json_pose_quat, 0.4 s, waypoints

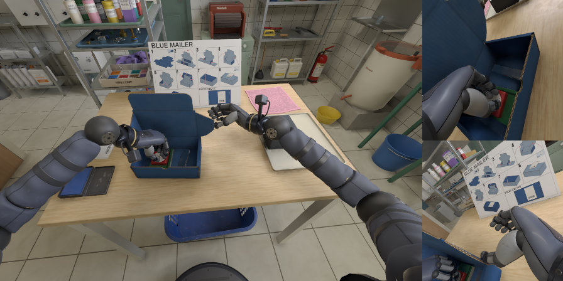R 594 -48 134, 7 94 -34, 100 -8 0, 55, tips 14 12 124, 21 82 125, 4 82 125, -12 83 122, -27 85 109. L 504 142 47, 1 0 -100, -65 76 -1, 8, tips 15 -36 124, 21 -58 125, 4 -58 125, -13 -59 121, -28 -61 109. Base. Camera 127 -7 534, 67 -5 -74, -8 -100 0
{"right": {"position": [0.594, -0.048, 0.134], "rotation": [0.388, -0.601, -0.557, -0.422], "gripper": 0.055, "thumb": [0.014, 0.012, 0.124], "index": [0.021, 0.082, 0.125], "middle": [0.004, 0.082, 0.125], "ring": [-0.012, 0.083, 0.122], "little": [-0.027, 0.085, 0.109]}, "left": {"position": [0.504, 0.142, 0.047], "rotation": [0.006, -0.345, 0.939, -0.001], "gripper": 0.008, "thumb": [0.015, -0.036, 0.124], "index": [0.021, -0.058, 0.125], "middle": [0.004, -0.058, 0.125], "ring": [-0.013, -0.059, 0.121], "little": [-0.028, -0.061, 0.109]}, "base": [0.000, 0.000, 0.000]}

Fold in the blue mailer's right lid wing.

{"right": {"position": [0.561, -0.023, 0.137], "rotation": [0.390, -0.600, -0.557, -0.421], "gripper": 0.056, "thumb": [0.015, 0.011, 0.124], "middle": [0.004, 0.083, 0.125]}, "left": {"position": [0.504, 0.142, 0.039], "rotation": [0.003, -0.345, 0.938, -0.002], "thumb": [0.016, -0.035, 0.125], "index": [0.022, -0.058, 0.125]}, "base": [0.000, 0.000, 0.001]}
